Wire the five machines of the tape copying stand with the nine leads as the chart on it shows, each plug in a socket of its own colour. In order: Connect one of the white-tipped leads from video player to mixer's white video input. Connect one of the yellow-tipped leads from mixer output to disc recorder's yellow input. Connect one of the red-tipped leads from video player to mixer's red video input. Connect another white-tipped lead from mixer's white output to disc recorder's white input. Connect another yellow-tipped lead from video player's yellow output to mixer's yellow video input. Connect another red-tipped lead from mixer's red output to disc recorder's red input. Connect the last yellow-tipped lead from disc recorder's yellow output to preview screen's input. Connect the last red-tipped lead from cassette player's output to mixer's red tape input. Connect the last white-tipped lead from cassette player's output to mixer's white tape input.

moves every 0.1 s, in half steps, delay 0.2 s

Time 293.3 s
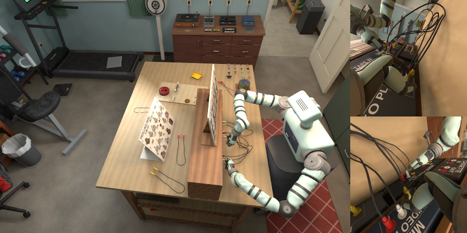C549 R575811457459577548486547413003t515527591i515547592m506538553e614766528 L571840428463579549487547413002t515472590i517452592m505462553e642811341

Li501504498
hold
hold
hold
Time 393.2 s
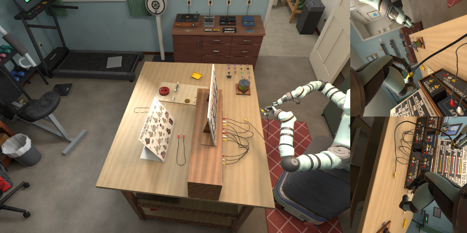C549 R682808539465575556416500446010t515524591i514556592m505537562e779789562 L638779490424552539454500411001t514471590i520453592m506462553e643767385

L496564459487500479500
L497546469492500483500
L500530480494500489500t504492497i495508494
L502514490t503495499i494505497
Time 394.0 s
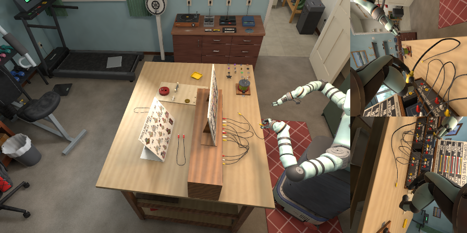C549 R682808539465575556415500447010t515524591i514556592m505537562e779789562 L637797479438571532454500411003t516472591i516452592m506462553e646770372

L501500499
hold
hold
hold
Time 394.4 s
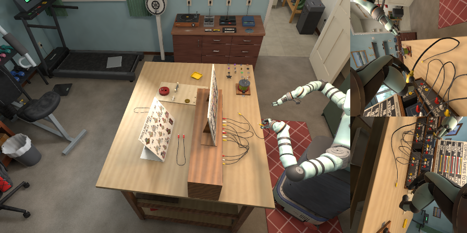C549 R682808539465575556416500447010t515524591i514556592m505537562e779789562 L637797479438571532454500411003t517472591i516452592m506462553e646770372

hold
L503504500
R503504500 L503506500
hold
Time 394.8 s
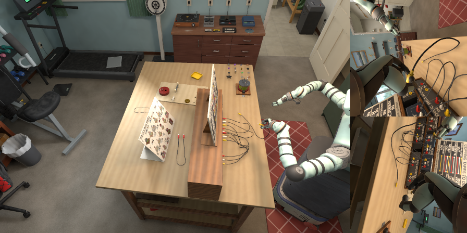C549 R682808539465575556415500447010t515524591i514556592m505537562e779789562 L637797479438571532454500411003t517472591i516452592m506462553e646770372

hold
hold
hold
hold
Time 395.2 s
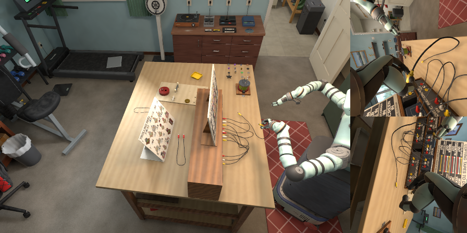C549 R682809539465575556416500447010t515524591i514556592m505537562e779790562 L637798479438571532454500411003t517472591i516452592m506462553e646770372

hold
hold
R509498497500496500500 L509502497500502500500t499495498
R518494496501492501500 L514502494500504500500
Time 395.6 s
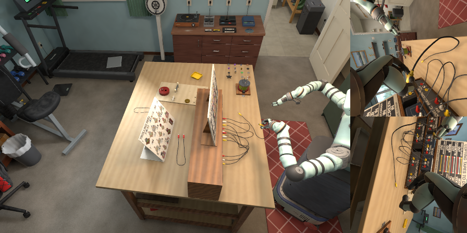C549 R682809539465575556415500447010t515524591i514556592m505537562e779790562 L637798479438571532454500411003t517472591i516452592m506462553e646770372

R531486495503486503500 L516500493500504500500
R544478491503482503500 L516500493500506500500
R555472491503476503500 L514500494
R560472489503472503500 L510500496500502500500
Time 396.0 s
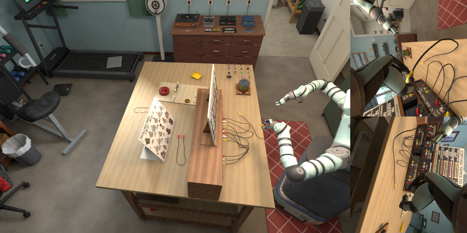C549 R686806538460574554420500440010t515524591i514556592m505537562e784788563 L639798478439571534452500412003t516472591i516452592m506462553e646770371

R557472489503474503500
R548478492501478501500 L504502499
R534486495501484501500
R521490496501490501500
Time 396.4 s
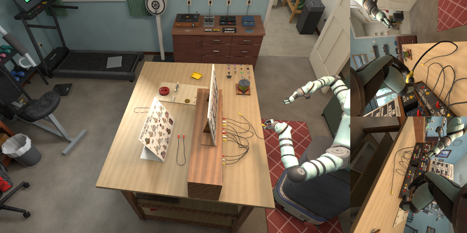C549 R698799536448572547433500426010t515524591i514556592m505536562e799781563 L640798477439571535450500413003t515472591i516452592m506462553e647770370

hold
hold
R501502499
hold
